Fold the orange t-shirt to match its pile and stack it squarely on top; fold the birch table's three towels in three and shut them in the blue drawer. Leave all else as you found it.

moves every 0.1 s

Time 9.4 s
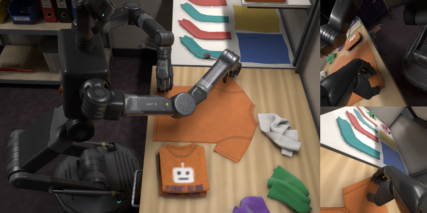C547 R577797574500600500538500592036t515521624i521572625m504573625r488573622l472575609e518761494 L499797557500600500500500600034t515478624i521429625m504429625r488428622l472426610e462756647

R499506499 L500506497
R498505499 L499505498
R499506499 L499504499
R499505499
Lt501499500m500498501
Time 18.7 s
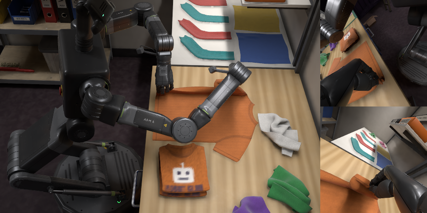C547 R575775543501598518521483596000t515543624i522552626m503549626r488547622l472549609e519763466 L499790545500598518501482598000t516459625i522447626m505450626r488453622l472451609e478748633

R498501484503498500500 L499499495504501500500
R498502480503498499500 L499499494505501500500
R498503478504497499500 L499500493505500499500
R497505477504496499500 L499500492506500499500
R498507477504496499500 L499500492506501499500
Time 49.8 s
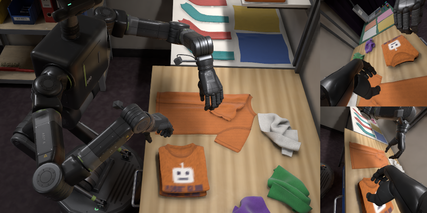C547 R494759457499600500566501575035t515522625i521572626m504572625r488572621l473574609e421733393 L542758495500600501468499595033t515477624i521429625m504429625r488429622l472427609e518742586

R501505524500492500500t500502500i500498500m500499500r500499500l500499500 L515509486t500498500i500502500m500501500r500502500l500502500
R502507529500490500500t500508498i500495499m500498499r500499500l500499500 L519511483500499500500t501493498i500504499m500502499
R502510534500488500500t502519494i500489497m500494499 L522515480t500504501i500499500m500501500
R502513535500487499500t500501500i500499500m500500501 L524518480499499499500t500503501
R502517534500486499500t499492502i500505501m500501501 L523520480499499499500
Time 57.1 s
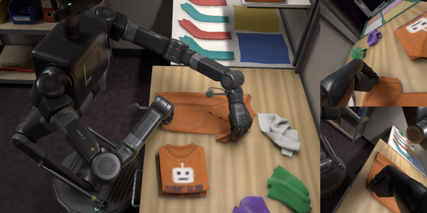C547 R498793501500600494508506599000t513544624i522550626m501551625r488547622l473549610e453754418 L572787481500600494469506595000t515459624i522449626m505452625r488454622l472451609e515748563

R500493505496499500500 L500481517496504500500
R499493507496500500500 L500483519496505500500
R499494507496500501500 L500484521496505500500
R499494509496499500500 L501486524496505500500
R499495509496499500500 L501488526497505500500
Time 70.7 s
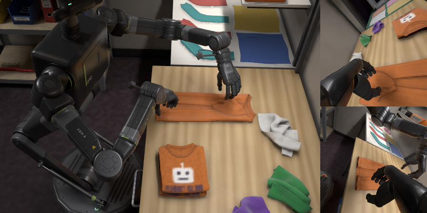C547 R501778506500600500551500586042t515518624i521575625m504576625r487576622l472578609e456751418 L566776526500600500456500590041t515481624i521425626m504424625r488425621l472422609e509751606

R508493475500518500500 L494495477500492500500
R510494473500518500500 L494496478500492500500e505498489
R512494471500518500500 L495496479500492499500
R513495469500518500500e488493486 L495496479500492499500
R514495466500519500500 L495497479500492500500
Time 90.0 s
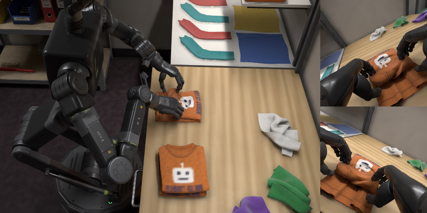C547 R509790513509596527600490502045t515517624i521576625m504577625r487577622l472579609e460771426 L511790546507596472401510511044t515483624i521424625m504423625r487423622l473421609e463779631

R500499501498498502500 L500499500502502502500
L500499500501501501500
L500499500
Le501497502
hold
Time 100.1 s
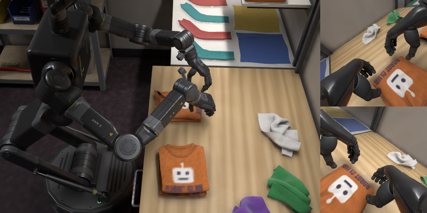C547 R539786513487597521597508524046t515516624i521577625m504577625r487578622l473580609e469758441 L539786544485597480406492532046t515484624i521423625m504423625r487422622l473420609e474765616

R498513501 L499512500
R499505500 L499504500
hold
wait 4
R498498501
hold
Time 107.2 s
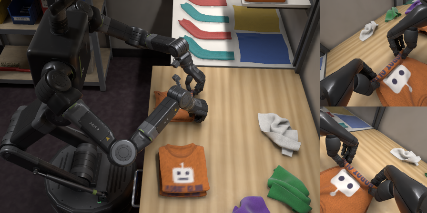C547 R535792513488597522597506524003t515534625i521552626m504552627r487547622l472549609e464763439 L535793544487597480406494532002t517467624i522449626m503451626r487453622l473451609e469770618

R498478500499501497500 L498477501
R498477500500501497500 L498476501500499498500
R498479500500500497500 L498478501500500498500
R498483499 L498482500500500498500
R499486499500500499500 L498486500500500498500
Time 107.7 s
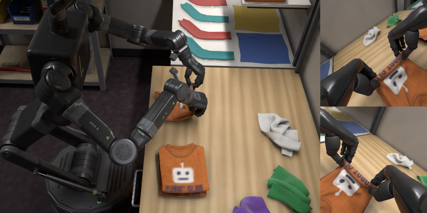C547 R534784513493598521597502523003t515534625i521552626m504552627r487547622l472549609e465760438 L535784544491597480405498531002t517467624i522449626m503451626r487453622l473451609e471768618

R499490499500501499500 L499490500
R499495500 L499495501
hold
hold
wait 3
R499493500 L497493500
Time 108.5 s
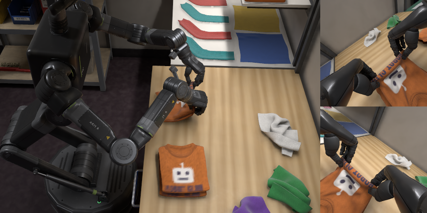C547 R534781513494598521597501522003t515534625i521552626m504552627r487547622l472549609e466759438 L535781544492598480405498531002t517467624i522449626m503451626r487453622l473451609e471767618

R498486501 L495486500
R497477501 L494477501
R495473502 L493472501
R494467502 L492467500500499500500
R492466501 L492466500
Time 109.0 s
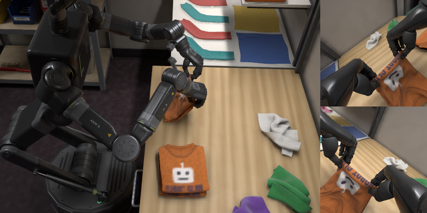C547 R532769513494598521597501522003t515534625i521552626m504552627r487547622l472549609e469755439 L532769544492598479405499531002t517467624i522449626m503451626r487453622l473451609e474763618

R490465501499501500500 L494465499501501500500
R489466500499503500500 L496466499501504500500
R486466499500507500500 L498465497500508500500
R484466496500512500500e507483499 L499466495500512500500
R482469494500514500500t507547473e507483499 L500469492500515500500
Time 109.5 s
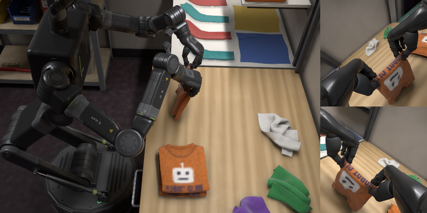C547 R526752512497598521599501510003t515534625i521552626m504552627r487547622l472549609e472748439 L531752542490598481409499542002t518467624i522449626m503451626r487453622l473451609e480754615

R482473493500515500500 L499473490500515500500
R485482493500515500500 L500482488500515500500t504454474
R488488493500515500500e503488498 L501489487500515500500
R490494492500515500500e501484494 L502494487500515500500
R490495491500515500500e501481492 L503495486500515500500
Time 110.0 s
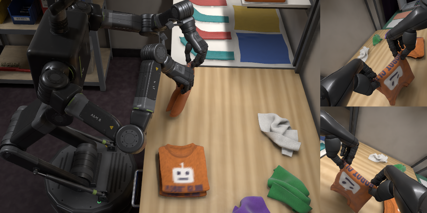C547 R521746509502598522599501487003t514534625i521552626m504552628r487548622l472549609e474741438 L531746537485598484422498563002t518467624i522449626m503451626r487453622l473451609e485748610

R490496491500515501500e501480492 L505496485500515500500
R491496491499515501500e502480495 L506496483500515500500
R493496491499515500500e501480495 L507496482499515500500
R493497490500515500500e499481493 L508497480499515500500
R494498490500514500500e499482494 L509498481500513500500
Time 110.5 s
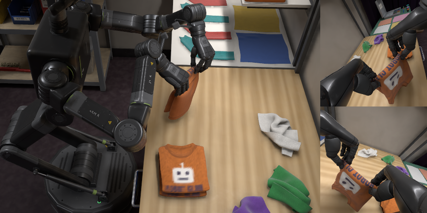C547 R517744503508598520591501459003t513534624i521551626m504553628r487548622l472549609e474731434 L535744527481598489443498582001t519467624i521449626m503452626r487453622l473451609e489743601

R495498491500512501500e499483495 L508498482500512499500
R497498493499510501500e500486497 L506499486500510499500
R498498495500507500500e500490499 L505499490500507500500
Re499495497 L502499495
R499499500500501500500 L500499499500501500500
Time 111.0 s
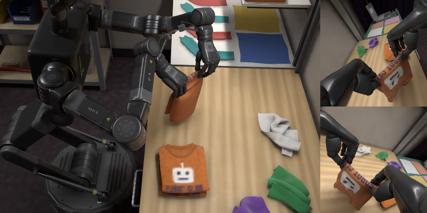C547 R516744500511598519585501448003t513534624i521551626m504553628r487548622l472549609e474725432 L538744522479598492454498589001t519466624i521449626m503452626r487453622l473451609e491738593

hold
hold
hold
hold
hold
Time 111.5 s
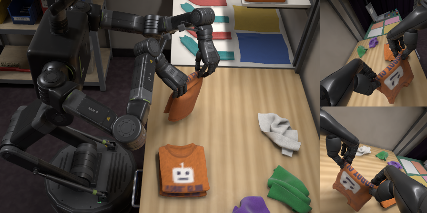C547 R516744500510598519585501448003t513534624i521551626m504553628r487548622l472549609e474725432 L538744522480598492454498589001t520466624i521449626m503452626r487453622l473451609e491738593

hold
hold
hold
hold
hold
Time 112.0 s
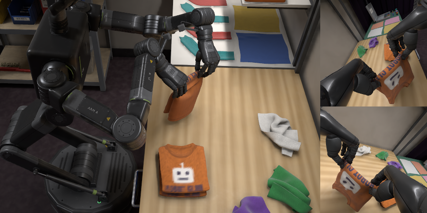C547 R516744501510598519585501448003t513534624i521551626m504553628r487548622l472549609e474725432 L538744522480598492454498589001t520466624i521449626m503452626r487453622l473451609e491738593

hold
hold
hold
hold
hold
hold
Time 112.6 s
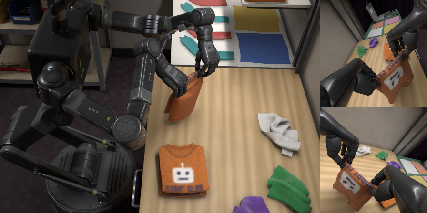C547 R516744501510598519585501448003t513534624i521551626m504553628r487548622l472549609e474725432 L538744522480598492454498589001t520466624i521449626m503452626r487453622l473451609e491738593

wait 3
L499498502
R499499503 L499498503 B500500498
R499499504 L499498505 B500499497
R499499506500499500500 L499499506500499500500 B501499496
R499498506 L499499508500498500500 B501499495
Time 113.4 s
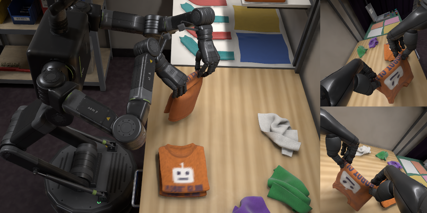C547 R516744501510598519585501447003t513534624i521551626m504553628r487548622l472549609e474725433 L538744522480598492454498589001t520466624i521449626m503452626r487453622l473451609e491738593

R500499508500499500500 L499499509 B501499493
R500499509500498499500 L498499511500498500500 B501498491
R499498510 L497499512500498500500 B502498490
R499498511500498500500 L498499513500498500500 B502498490
R500499513500498500500 L499499515500498500500 B502498489
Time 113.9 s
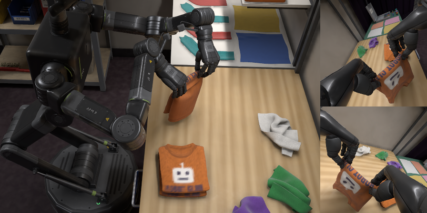C547 R516744500511598519585501447003t513534624i521551626m504553628r487548622l472549609e474725432 L538744521480598492454498589001t520466624i521449626m503452626r487453622l473451609e493740593

R500499515500497500500 L498499517500497500500 B502498487
R500499515500497500500 L497498518500497500500 B502498486
R500498516500497500500 L497498519500497500500 B502497485
R500498517500497500500 L498499520500497500500 B503497484
R500499518500496500500 L498499521500496500500 B503497484
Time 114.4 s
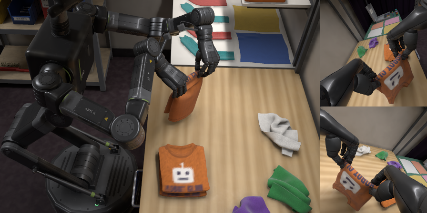C547 R516744500510598519585501447003t513534624i521551626m504553628r487548622l472549609e473725433 L538744521480598491454499589001t520466624i521449626m503452626r487453622l473451609e496742594

R501499519500496500500 L498499523500496500500 B503497483
R500499520500496499500 L497499524500496500500 B503496481
R500498520500496499500 L497499524500496500500 B503496480
R500499521500496500500e508496514 L497499525500496500500 B503496480
R500499522500496500500 L497499526501496500500 B503496479
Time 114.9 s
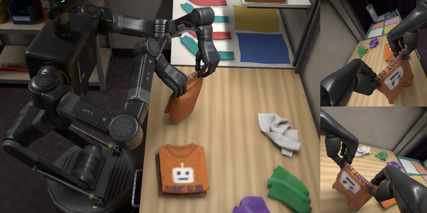C547 R516744500511598519585501447003t513534624i521551626m504553628r487548622l472549609e471724432 L538744521480598491454499589001t520466624i521449626m503452626r487453622l473451609e500745595

R500499524500495500500 L497499527501496501500 B503496478
R500499524500495500500 L497498527500495500500 B504496478
R501499524500495500500 L496499529500495500500 B504496477
R501499524500495500500 L497499529500495500500 B504496477
R500499525500495500500 L496499529500495500500 B504496476
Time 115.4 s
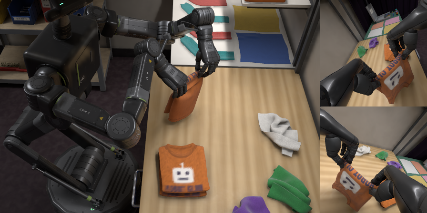C547 R516744501510598519585501447003t513534624i521551626m504553628r487548622l472549609e469723433 L538744522480598491454499589001t520466624i521449626m503452626r487453622l473451609e504748595

R500498526500495499500 L496498530500495500500 B504495476
R500499526500495499500 L496499530501495500500 B503495475
R500499525500495500500e508496516 L497499530501495500500 B503495476
R500499525501494500500 L496498530500495500500 B504496475
R501498526500494500500 L496498531500495501500 B504496475
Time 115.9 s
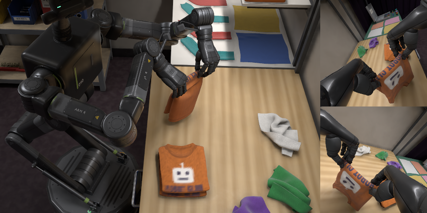C547 R516744501510598519585501447003t513534624i521551626m504553628r487548622l472549609e466722433 L538744522481598491454499589001t520466624i521449626m503452626r487453622l473451609e507750596

R501499526500495500500 L497499530500495501500 B504495475
R500499527500495500500 L496499531500495500500 B504495475
R499499525501495499500 L496499529501495500500e488498530 B504496476
R500498525500495499500 L496498530501494500500e488497530 B504496475
R500498525500495500500 L496498530500494500500 B504495476
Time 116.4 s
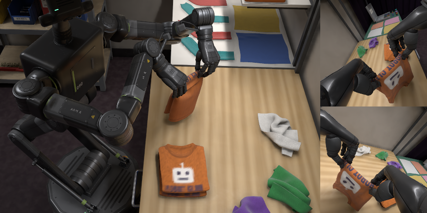C547 R516744501511598519585501447003t513534624i521551626m504553628r487548622l472549609e463721434 L538744522480598491454499589001t520466624i521449626m503452626r487453622l473451609e510749597

R500499525500495500500 L496499529500495500500 B504495476
R500499524501495500500 L496499528500495500500 B504496477
R500499524500495500500 L497499528501495500500 B504496477
R500499524500495500500e507495517 L497499529501495500500 B504495477
R500498523500495499500 L497498528500496500500 B503496477
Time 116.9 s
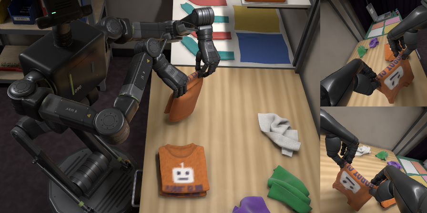C547 R516744501510598518585501447003t513534624i521551626m504553628r487548622l472549609e460720434 L538745522480598491454499589001t520466624i521449626m503452626r487453622l473451609e511748599

R500498521500495499500 L496498526500496500500 B503496478
R500498523500496500500 L496498526500496500500 B503496479
R500499522500496500500 L497499525501495500500 B503496480
R500499520501496500500 L497499523501496500500 B503497481
R500499519500496499500 L497499523500496500500 B503497481
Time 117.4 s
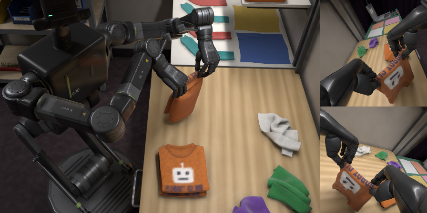C547 R516744501510598519585501447003t513534624i521551626m504553628r487548622l472549609e457719435 L538744522480598491454499589001t520466624i521449626m503452626r487453622l473451609e510746600

R500499519500496500500 L497498522500496500500 B503496482
R499499518500496500500 L497498520 B503496483
R499498516500497500500 L497498518501497500500e489504511 B503497485
R500498515500497499500 L497499518501497501500 B502498485
R500499515500497499500 L498499518500497500500 B502498486
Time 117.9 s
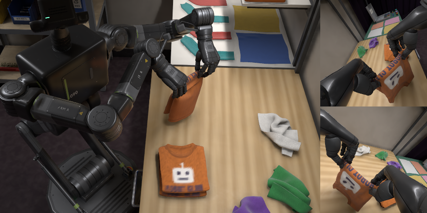C547 R516744500510598518585501447003t513534624i521551626m504553628r487548622l472549609e455719436 L538744521480598491454498589001t520466624i521449626m503452626r487453622l473451609e510748598

R500499513500497500500 L498499516500497500500 B502498487
R500499511500498500500 L498499514 B502498489
R499498510501498500500 L498499512501498500500 B502498490
R499499509500498500500 L498499511501498500500 B502498491
R499499508500498500500 L498498509 B501498492
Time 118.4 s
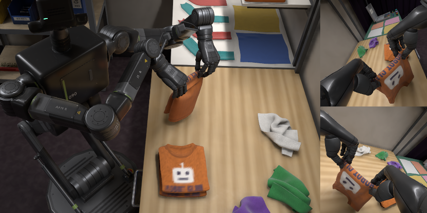C547 R516744500510598519585501447003t513534624i521551626m504553628r487548622l472549609e453719436 L538744522480598491454499589001t520466624i521449626m503452626r487453622l473451609e511753593

R499499507 L498498508500499500500 B501499493
R499498506 L498499507500499500500 B501499494
R500499504500499500500 L499499505 B501499496
R499499502 L499499503 B500499497
R498499501
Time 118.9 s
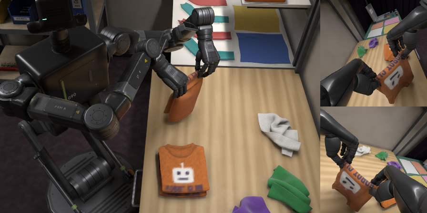C547 R516744500510598519585501447003t513534624i521551626m504553628r487548622l472549609e452718437 L538744522480598491455498589001t520466624i521449626m503452626r487453622l473451609e511755590

hold
L499498500500499500500
hold
hold
hold
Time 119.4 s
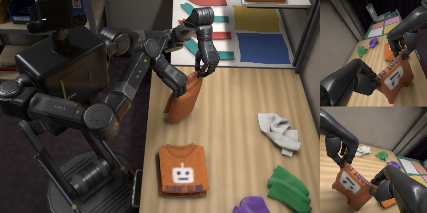C547 R516744501510598519585501447003t513534624i521551626m504553628r487548622l472549609e452718437 L538744522480598491454498589001t520466624i521449626m503452626r487453622l473451609e511755590

hold
hold
hold
hold
hold
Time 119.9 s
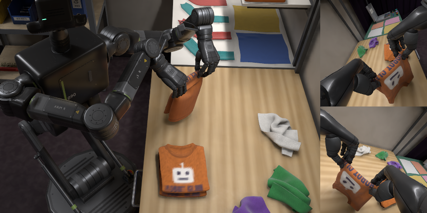C547 R516744501510598519585501447003t513534624i521551626m504553628r487548622l472549609e452718437 L538744522480598491454498589001t520466624i521449626m503452626r487453622l473451609e511755590

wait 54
R497499499500502500500 L499499497500502500500
R496499498500504500500e500492501 L499499494500504500500e500492505
R494499497500506500500e500488500 L498499491500506500500e501486508
R492499495500508500500e499487500 L498499488500508500500e503484507
R490500494500510500500e499487500 L498500485500510500500e505485504
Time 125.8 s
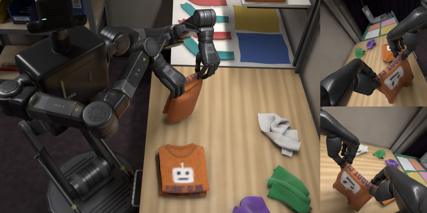C547 R514744500512598518581501441003t512534624i521551626m504553628r487548622l472549609e452715436 L537745519479598493461498592001t520466624i521449626m503452626r487453622l473451609e512750593

R490500493500511500500e498483499 L498499483500510500500
R491500492500511500500e498481500 L498500482500511500500
R492500491500511500500e498482501 L498500481499511500500
R492501491500512500500e497481501 L498501481499511500500
R491502491500512500500e497480502 L498501480499511499500
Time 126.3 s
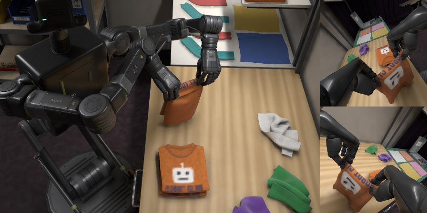C547 R510745496515598515568501427003t512534624i521551626m504553628r487549623l472549609e450706436 L537745510478597497479498598001t520466624i521449626m503452625r487453622l473451609e516740592

R492501490500511500500e497479503 L498501480500511499500
R493501490500511500500e497482502 L498502480500511500500
R494501489500511500500e496482504 L499501479499511500500
R494502489500511501500e496482504 L498502478499511500500
R494503488500510501500e497487503 L498503477500510500500
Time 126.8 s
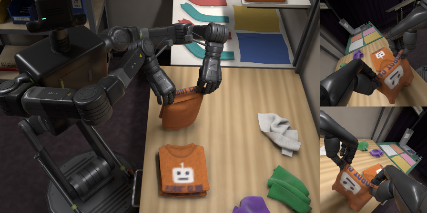C547 R507747491518598512553501415003t511534624i521551626m504553628r487549623l472549609e448697436 L537747500478598501499499600001t521466624i521449626m503453625r487453622l473451609e522741582

R494503488500510500500e497489502 L497503477500509500500
R495503487500509500500e497489502 L498503476500509499500
R495504486500509500500e498494500 L497504476500509499500
R495505486500509500500e499501497 L497505475500509500500t501455474
R495506485500509500500t511546474e499502496 L497505475500508500500
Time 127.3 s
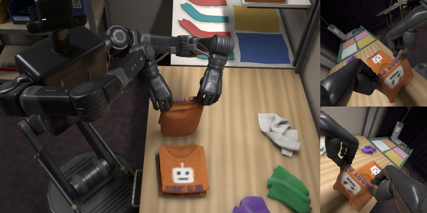C547 R506749484520598509538501407003t511535624i521551626m504554628r487549623l472549609e446693435 L536749488479598505515498599000t522466624i521449626m503453625r487453622l473451609e527746566

R496507484500507500500e499504494 L498506476500507500500
R497506482500505500500e498504492 L498506477500505499500
R498507481 L498507477499503499500m502513493
R498508480500502500500e497510486 L498508478
R499509479e496513483 L499509478
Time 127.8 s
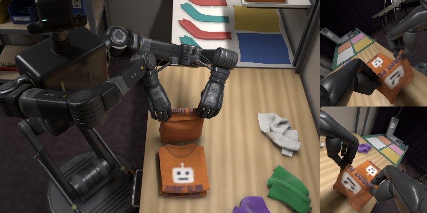C547 R505753475520598508530501405003t510535624i521551626m504554628r487549623l472549609e445696429 L535753476479598506523499597000t522466624i521449626m504453626r487453622l473451609e529749555

R499511478e496510485 L500511479500500500500m501513492
R499512478 L499512478500501500500
R499510478499501500500 L500510479
R498511480e495515485 L499510480
R498512480e495520484 L499511480
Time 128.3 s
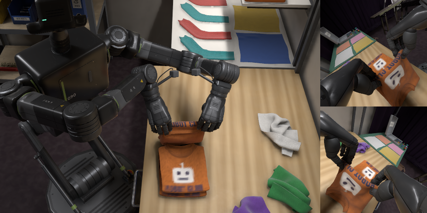C547 R505759464520598507529501404003t510535624i521551626m504554628r487549623l472549609e442701421 L536759466479598506524499597000t522466624i521449626m504453626r487453622l473451609e529751546

R498513480e494520484 L499513480
R499513480e494519486 L499513480
R499514481e493522485 L499514481
R499515481e493518487 L499514481
R498514481e493513489 L499514481
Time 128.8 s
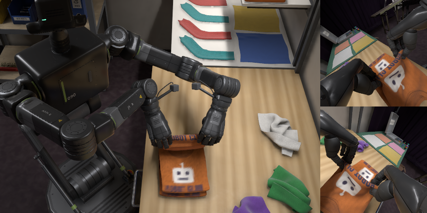C547 R506767454520598507529501404003t510535624i521551626m504554628r487549623l472549609e439711414 L536767455479598506524499597000t522466624i521449626m504453626r487453622l473451609e527754539

R498514481e492508489 L499514482
R498514481 L499514481
R499514481 L499514481
R499514481 L500513481
R499513481 L500513481
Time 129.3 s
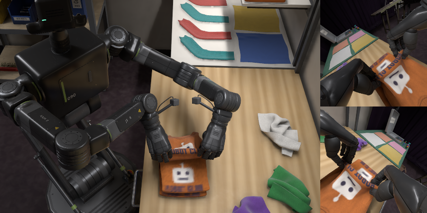C547 R506775444520598507529501404003t510535624i521551626m504554628r487549623l472549609e434715408 L536775446479598506524499597000t522466624i521449626m504453626r487453622l473451609e526756531

R499512482 L500512482
R499511484 L500510484
R499508488 L499508488
R499505491 L499506492
R499502495 L499503496
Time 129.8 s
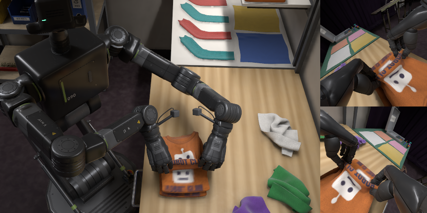C547 R506780437520598507529501404003t510535624i521551626m504554628r487549623l472549609e431718405 L537780439479598506524499597000t522466624i521449626m504453626r487453622l473451609e524756525

hold
hold
R498499500
hold
R498499499 L499498500
R498499499 L498498499
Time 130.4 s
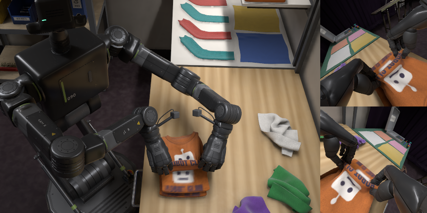C547 R506780436520598507529501404003t510535624i521551626m504554628r487549623l472549609e431718405 L537781438479598506524499597000t522466624i521449626m504453626r487453622l473451609e524756525

hold
R498499500
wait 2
R498499499 L499499499500501500500
R499499498500501500500 L500499497
R499499497 L500499495500502500500
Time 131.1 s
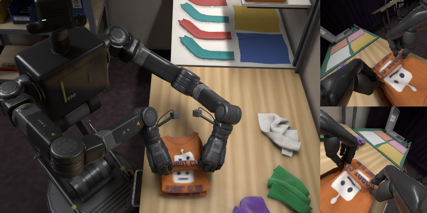C547 R506781436520598507529501404003t510535624i521551626m504554628r487549623l472549609e431719405 L537781438479598506525499597000t522466624i521449626m504453626r487453622l473451609e524756524

R499500496500502500500 L500499493500502500500
R499500496500503499500 L499500492500503500500
R499501495500503499500 L499500492500503500500
R499501495500503500500 L500501492500503500500
R499502495500503500500 L500501492500503500500
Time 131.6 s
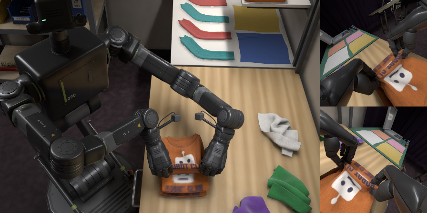C547 R506781434521598506525501403003t510535624i521551626m504554628r487549623l472549609e431719405 L537781434479597507529499596000t522466624i521449626m504453625r487453622l473451609e523754519

R500502495 L500502493
R499503495500502500500 L499503493500501499500
R499503494 L499503493500501499500
R498504495 L499504493
R499504495 L499504494500501500500
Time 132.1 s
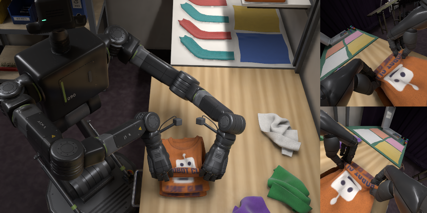C547 R507783431521598506522501402003t510535624i521551626m504554628r487549623l472549609e430721404 L537783430479598508531499595000t522466624i521449626m504453625r487453622l473451609e522753515

R499505495500501500500t511546474 L499504495
R499504496 L499503497
R498503497 L499503498
Re500499500
R498502498
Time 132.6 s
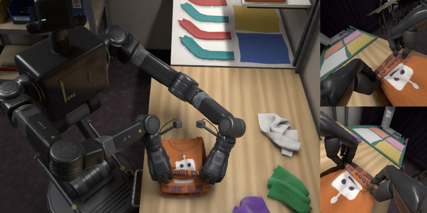C547 R507785430521598506521502402003t510535624i521551626m504554629r487550623l472549609e430721404 L537785429479597508532499595000t523466624i521449626m504453626r487453622l473451609e521753513

hold
hold
hold
L499499499
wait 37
R499499500500500500500
hold
